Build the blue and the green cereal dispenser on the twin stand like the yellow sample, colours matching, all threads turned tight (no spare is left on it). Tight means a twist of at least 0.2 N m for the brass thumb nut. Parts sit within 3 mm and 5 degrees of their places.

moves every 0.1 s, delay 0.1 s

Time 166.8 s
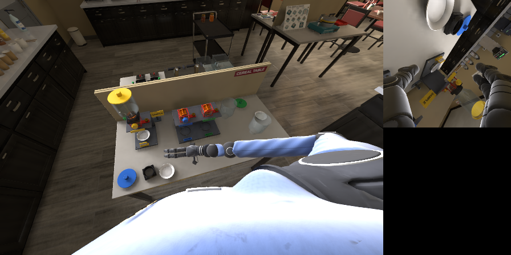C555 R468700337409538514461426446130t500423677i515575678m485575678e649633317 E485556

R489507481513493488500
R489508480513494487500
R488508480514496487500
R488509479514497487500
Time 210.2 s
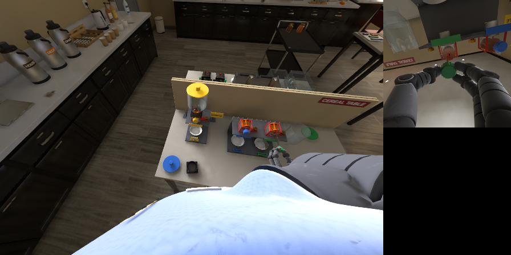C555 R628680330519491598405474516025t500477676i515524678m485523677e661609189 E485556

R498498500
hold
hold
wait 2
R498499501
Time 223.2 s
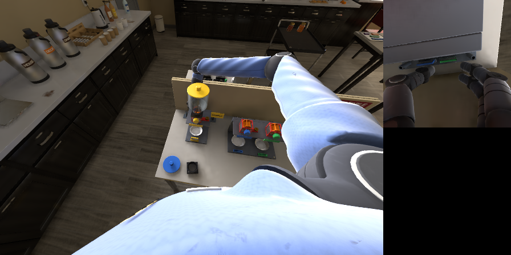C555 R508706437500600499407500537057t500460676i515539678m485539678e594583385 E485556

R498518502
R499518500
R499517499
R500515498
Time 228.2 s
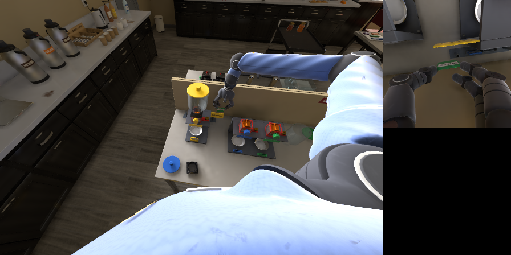C555 R559686424495600506406494533042t500466676i515538678m485523676e646570357 E485556

R534460473497491516500e548484447
R533464470497491517500e545486444
R533466467497491517500
R531467464497492517500
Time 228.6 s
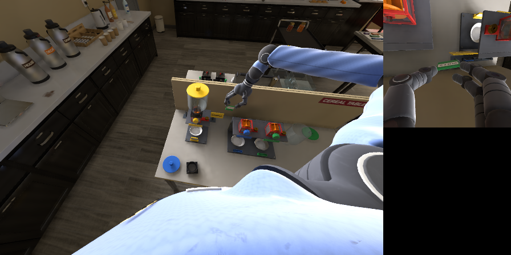C555 R575668412470595500407471521042t500466676i515538678m485523676e670560329 E485556

R530470461497492517500
R529474457497493516500
R527476454498494514500
R525478453498495513500
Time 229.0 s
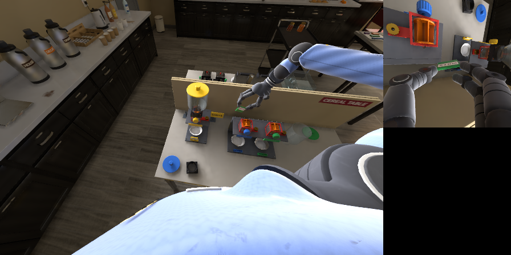C555 R585657398452588494413453513042t500466676i515538678m485523676e680557310 E485556

R523481451499496511500
R521484449499497509500
R520487448500499506500
R518491447501501503500
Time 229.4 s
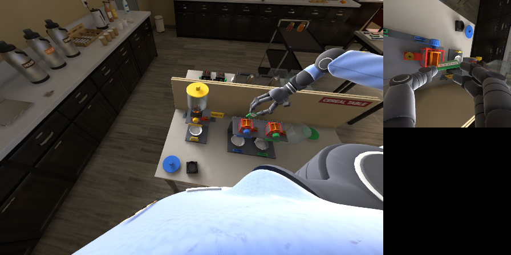C555 R596648375439579490421440508042t500466676i515538678m485523676e689551280 E485556

R516497449502502501500e507490442
R514504454502503499500e504492448
R514513462502503497500e502493458
R515523468503504495500
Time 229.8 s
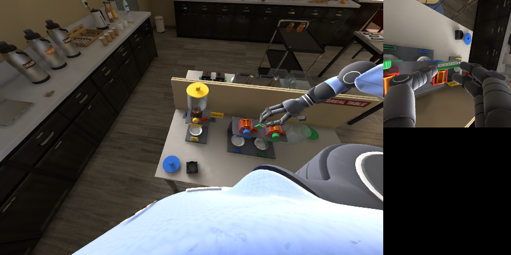C555 R602648357438579495421439509042t500466676i515538678m485523676e691548262 E485556

R516531474504505493500
R519538479505507491500
R521544483506509489500e499495478
R522547486506510487500e499500484
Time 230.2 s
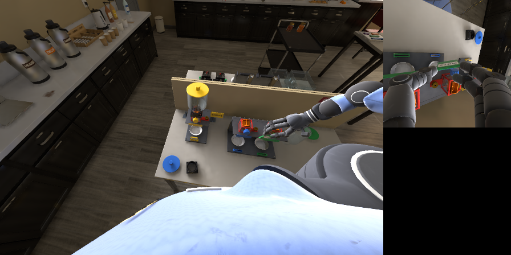C555 R611664345448585505416448513042t500466676i515538678m485523676e691544246 E485556

R522548490507510485500e500500491
R522549493507510484500e501502497
R521550496508510484500e501505505
R520551497508510484500e501508515
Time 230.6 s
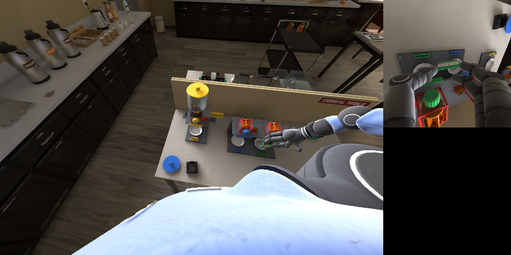C555 R621686342468593520409464521042t500466676i515538678m485523676e691546246 E485556

R519549498507509484500e502508522
R516548498507509485500e501512530
R512540499506507488500e500508537
R506532498504505492500e499506537
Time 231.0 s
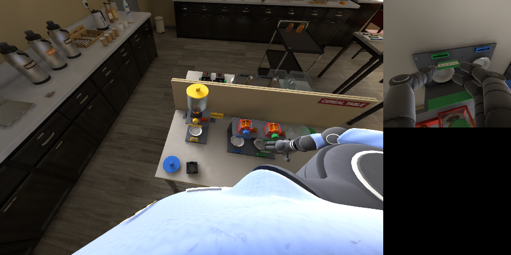C555 R628706342488595530407479529042t500466676i515538678m485523676e691549254 E485556

R502516501503503495500e499502527
R500507500e499501516
Re500502504
hold
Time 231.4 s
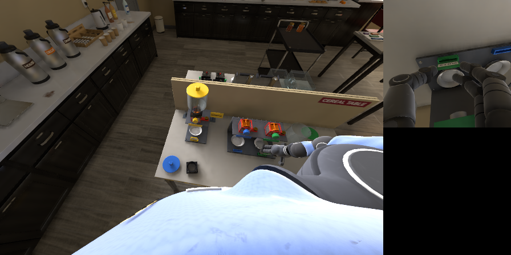C555 R631714342497594534407485533042t500466676i515538678m485523676e691550265 E485556

hold
hold
hold
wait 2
R498499500
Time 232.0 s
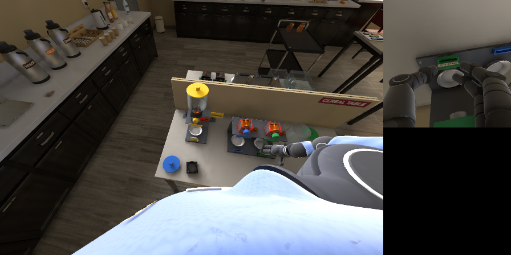C555 R631714342497594534407485533042t500466676i515538678m485523676e691550265 E485556

hold
hold
hold
R499499499501500502500e500498500
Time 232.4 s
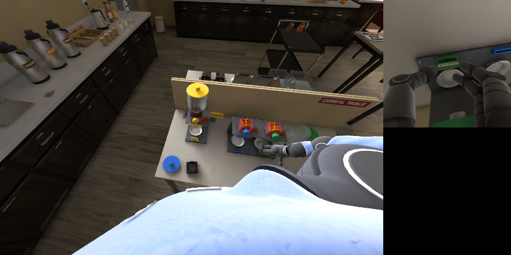C555 R631715342497594534407485533042t500466676i515538678m485523676e691551265 E485556

R498500498501500504500e500496501
R499501498e499495506
R499502499e499497510
R500503499
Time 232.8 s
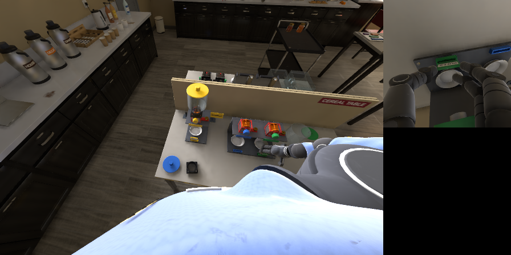C555 R630715342494594535407482533042t500466676i515538678m485523676e691549266 E485556

R500502500
R501501500
R502501500500501499500
R500502501499502496500
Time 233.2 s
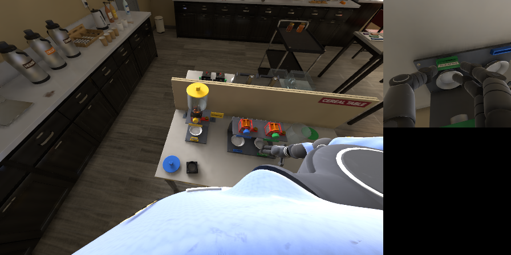C555 R631716341494594535407482533041t500467676i515538678m485523676e691549268 E485556

R497502502499502493500
R497501502498502494500
R498501502497501497500
R498501504496500500500
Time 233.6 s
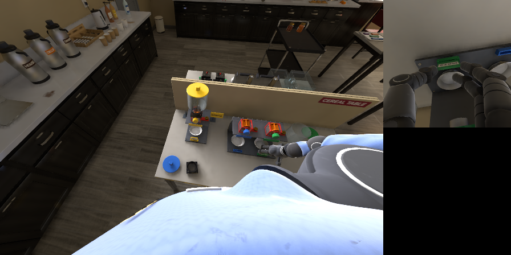C555 R630717342501595533407489536041t500467676i515539678m485523676e690551272 E485556

R499500506495500501500
R500500506496500500500
R500501505
R499501504
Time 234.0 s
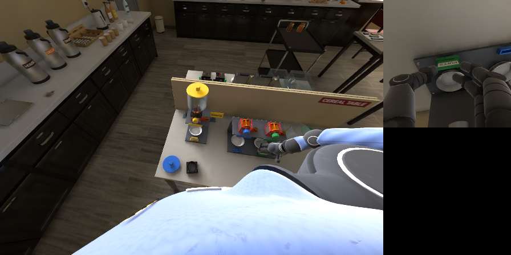C555 R630718345501596527407490536041t500467676i515538678m485523676e690552276 E485556

R499501502
R499501500
hold
hold
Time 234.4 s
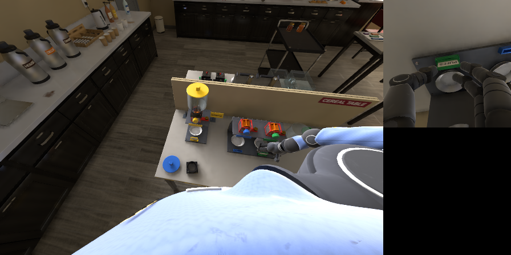C555 R630719345501596527407491536041t500467676i515538678m485523676e690553278 E485556

R500498500
Rt500507498i500486497
Rt500502499i500495499
R499498499t500499500i500501500m500501500
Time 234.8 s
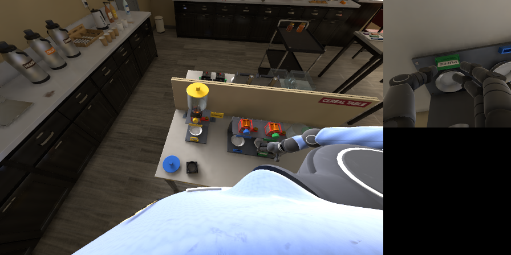C555 R630719346501596527407491536042t500467676i515538678m485523676e690553278 E485556

Rt500498500i500502500m500502500
R499496498t500497500i500504500m500504500
R499488496t500496500i500504500m500505500
R499478492t500495500i500504500m500512501
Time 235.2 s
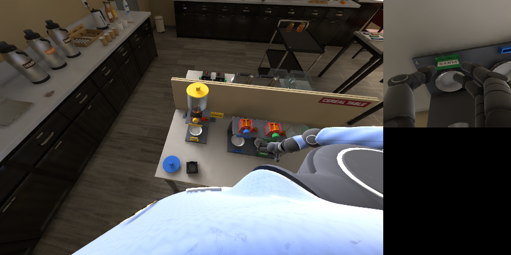C555 R630718345501596527407491536048t500463676i515541678m485526676e690553278 E485556

R500467485i500501500m500511502
R501459478i500497500m500509502e504482452
R501453476i500496500m500505501
R501450478
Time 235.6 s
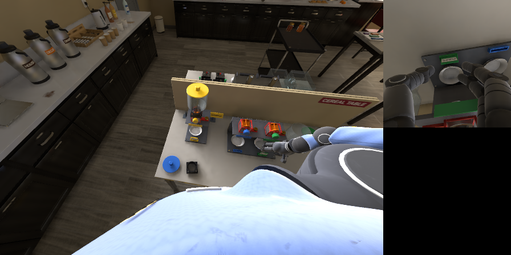C555 R631704339501596527407491536058t500459676i515542678m485537678e691547263 E485556

R500449485m500502500
R498449494e496484464
R495452507e497491479
R494455519499500500500e499496496
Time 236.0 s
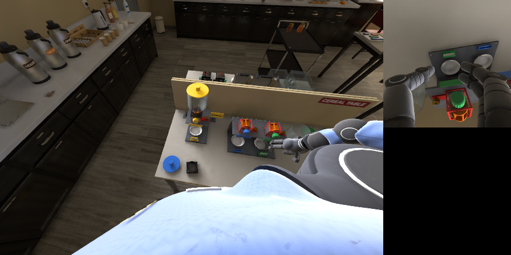C555 R631682334501596528407491536058t500459676i515540678m485539678e690538245 E485556

R492459531498500500500e501501517
R490463539497500500500e503507530
R488467544496500500500e503513542
R486470547496500500500e502515549
